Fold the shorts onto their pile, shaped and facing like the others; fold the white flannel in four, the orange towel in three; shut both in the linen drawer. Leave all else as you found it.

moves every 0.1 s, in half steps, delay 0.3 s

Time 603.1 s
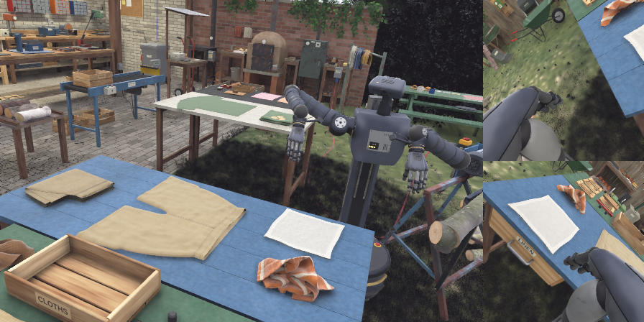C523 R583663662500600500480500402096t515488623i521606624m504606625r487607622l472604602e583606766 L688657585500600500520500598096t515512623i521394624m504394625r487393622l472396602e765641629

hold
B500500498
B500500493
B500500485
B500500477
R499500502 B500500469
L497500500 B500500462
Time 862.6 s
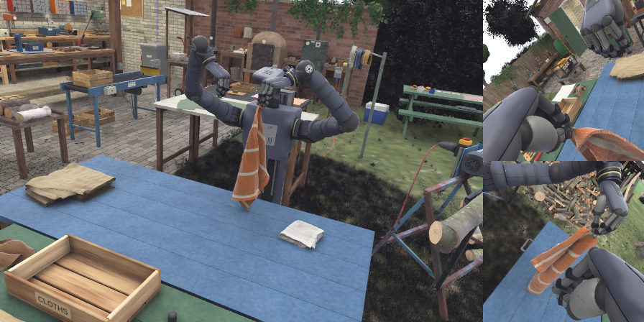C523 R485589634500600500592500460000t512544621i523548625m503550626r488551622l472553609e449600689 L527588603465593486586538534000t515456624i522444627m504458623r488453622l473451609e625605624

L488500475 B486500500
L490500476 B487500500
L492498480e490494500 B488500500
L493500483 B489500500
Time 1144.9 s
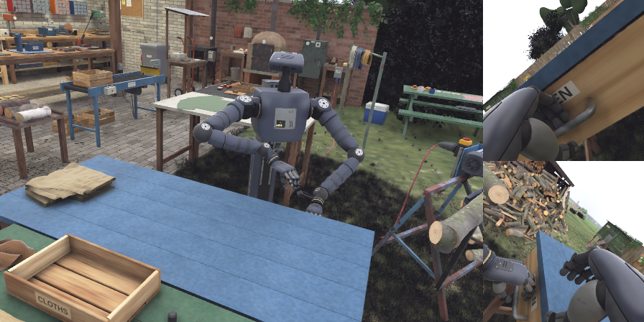C523 R575691629530591470566457438056t515511625i521582626m504583625r488583622l473585609e465640648 L598738614477581446531558575029t515476625i520429625m505436624r488429622l472428609e670670698

Li501500500
L489486480m500467502r500495501
R497502498 Li501501499
Li500502499r500496501
Li500502500m499467502r500497500
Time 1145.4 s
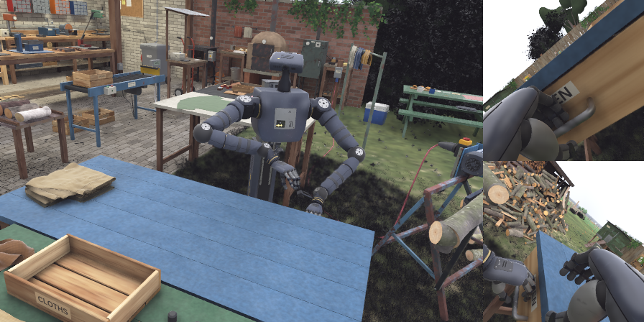C523 R575691629530591470566457438056t515511625i521582626m504583625r488583622l473585609e465640648 L598738614477581447531558575030t515476624i520428626m505434625r487428622l472428609e671670698

L489482480
L491480484r501498500
L493476485r501498500
L495474489r501500500
L497472493r500501500
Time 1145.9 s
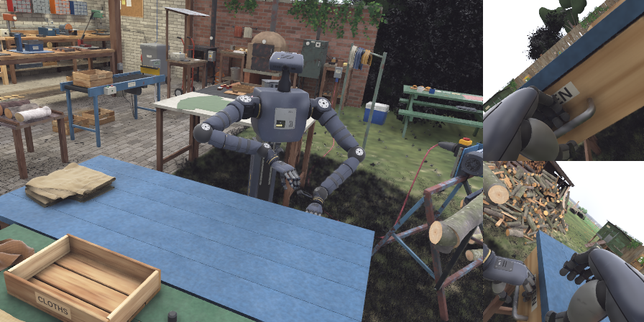C523 R575692629530591470566457438056t515511625i521582626m504583625r488583622l473585609e465640648 L598737614477581447531558575029t515476624i521430626m504433625r487427622l472428609e671670698

L498472496r500503500
L500472497m499474501r500503499
L500472500m499477500r500503499
L502474501m500482500
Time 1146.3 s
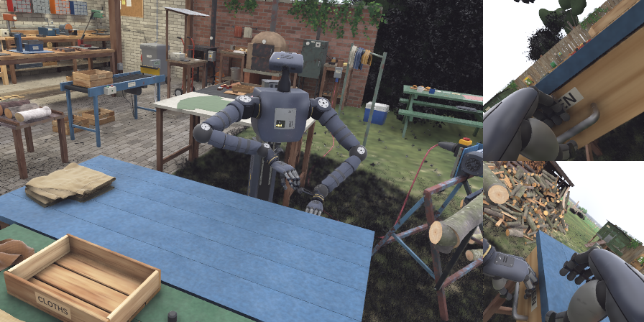C523 R575692629530590470566457438056t515511625i521582626m504583625r488583622l473585609e465640648 L598734616477581446532559575032t515476624i521430626m504426627r488427622l472428609e673668698

L502478501m500487500r500501500
L502480501m500492500
L502482501m500494500
L500488500m500497500
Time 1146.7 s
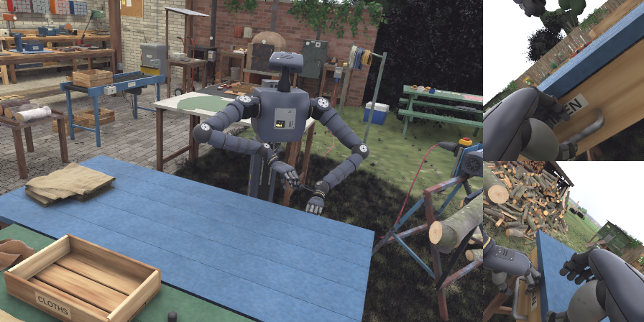C523 R575692629530591470566457438056t515511625i521582626m504583625r488583622l473585609e465640648 L599730617477581446532558575037t515476624i521430626m504417628r488430621l472428609e676665699

Lm500501500
Lm500504499
Lm500506499
Lm500507499
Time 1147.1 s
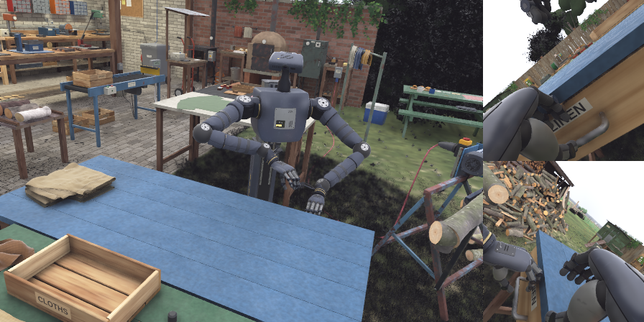C523 R575692629530590470566457438056t515511625i521582626m504583625r488583622l473585609e465640648 L599727618477581446532559574037t515476624i521430626m504417628r488430621l472428609e678663699

Lm500509499
Lm500508499
L500500503
hold
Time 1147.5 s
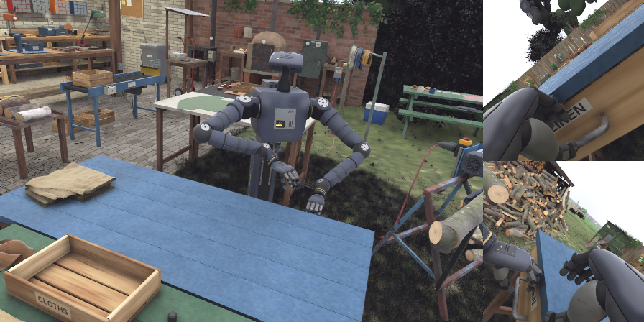C523 R575692629530591470566457438056t515511625i521582626m504583625r488583622l473585609e465640648 L599727618477581446532559574034t515476624i521430626m504422627r488430621l472428609e678663699

hold
L504498508t500502501i500498500m500498500r500498500l500498500
L510492517t500510501i500490500m500490500r500489500l500490500
L516488526t500518500i500482500m500482500r500485501l500482500
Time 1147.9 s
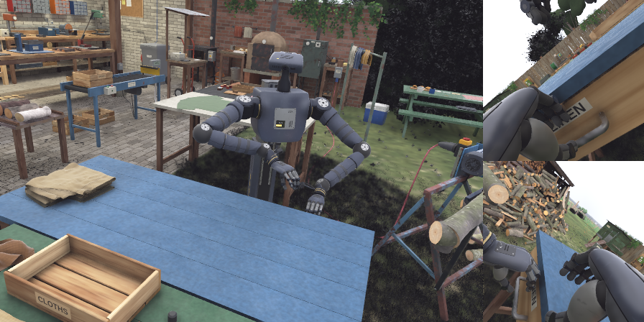C523 R575692629530591470566457438056t515511625i521582626m504583625r488583622l473585609e465640648 L599727618477581446532559574031t515476624i521430626m504430626r488430621l472428609e678663699

L518484530503500500500t500517500i500483500m500483500r500485500l500484499
L523480533r500489500
L526476535501500498500l500498499
L526476535503500500500
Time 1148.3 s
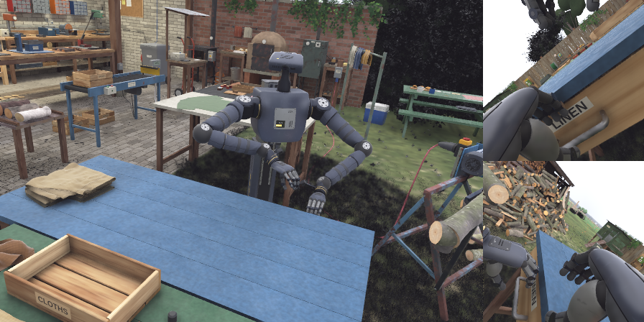C523 R575692629530591470566457438056t515511625i521582626m504583625r488583622l473585609e465640648 L602725622477581446532558574055t515488625i521418626m504418626r488418622l472413610e680662702

L528476534503500500500
L529474532504500498500
L529474532504500498500
L528472529504500498500
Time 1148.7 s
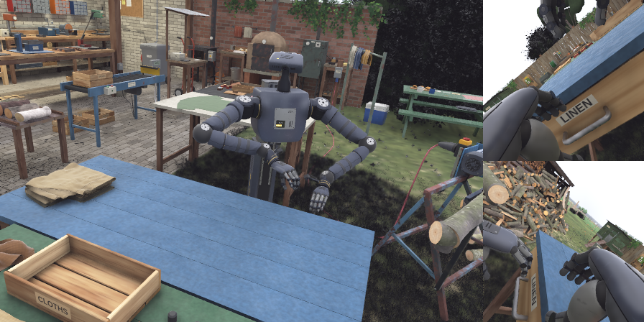C523 R575692629530590470566457438056t515511625i521582626m504583625r488583622l473585609e465640648 L607720630477582448533557576070t515495625i521411626m504411626r488410622l473412610e687657707

L531472526504500498500
L533472526504500498500
L532470524506500499500
L530470523
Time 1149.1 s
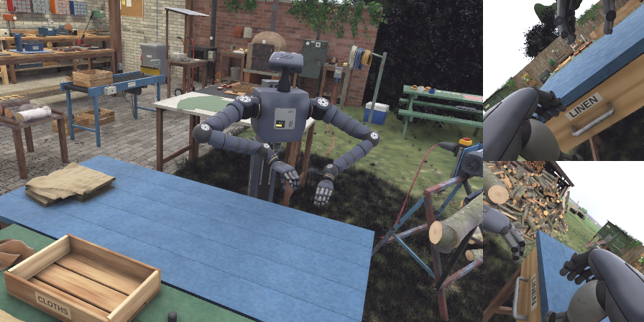C523 R575692629530591470566457438056t515511625i521582626m504583625r488583622l473585609e465640648 L613715636479584450534554577070t515495625i521411626m504411626r488410622l473412610e693651714

L528474519503500500500
L522480513
L516484509503500500500
L508492506
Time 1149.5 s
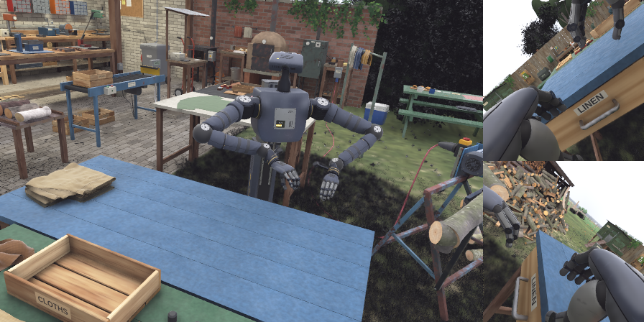C523 R575692629530591470566457438056t515511625i521582626m504583625r488583622l473585609e465640648 L620708642480586453534551579070t515495625i521411626m504411626r488410622l473412610e698643721

L503496502
hold
hold
hold
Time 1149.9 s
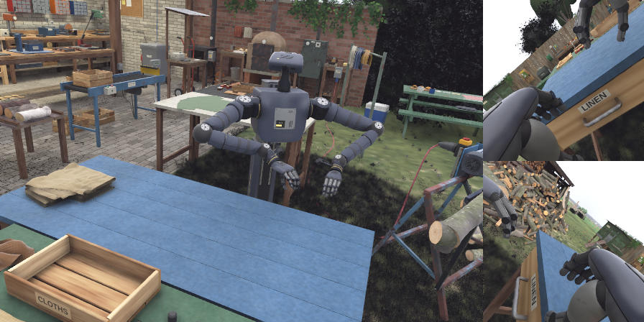C523 R575692629530591470566457438056t515511625i521582626m504583625r488583622l473585609e465640648 L623706644480586454534550579070t515495625i521411626m504411626r488410622l473412610e700640726

hold
L498500499
L500500497
hold
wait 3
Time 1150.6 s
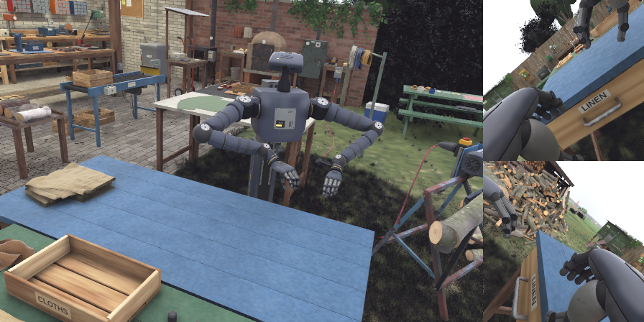C523 R575692629530591470566457438056t515511625i521582626m504583625r488583622l473585609e465640648 L623706643480586454534550580070t515495625i521411626m504411626r488410622l473412610e700639726

hold
hold
hold
hold
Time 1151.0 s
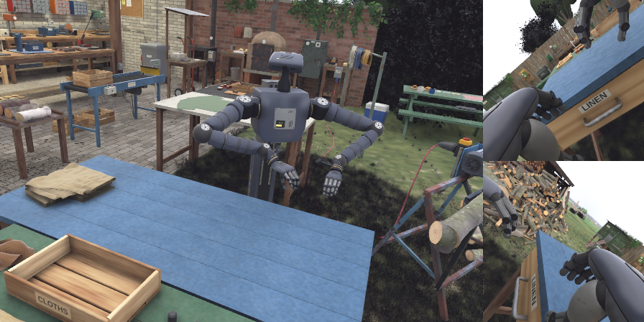C523 R575692629530591470566457438056t515511625i521582626m504583625r488583622l473585609e465640648 L623706643480586454534550579070t515495625i521411626m504411626r488410622l473412610e700639726

hold
hold
hold
hold
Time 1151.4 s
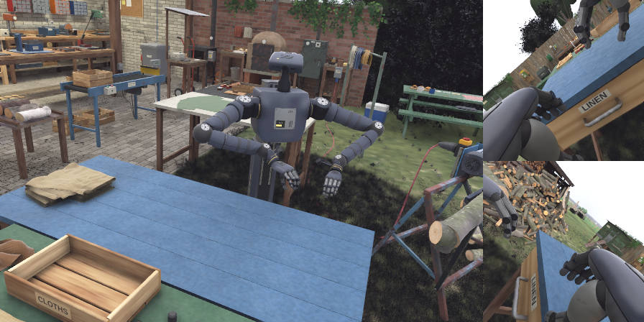C523 R575692629530591470566457438056t515511625i521582626m504583625r488583622l473585609e465640648 L623706643480586454534550579070t515495625i521411626m504411626r488410622l473412610e700639726

done
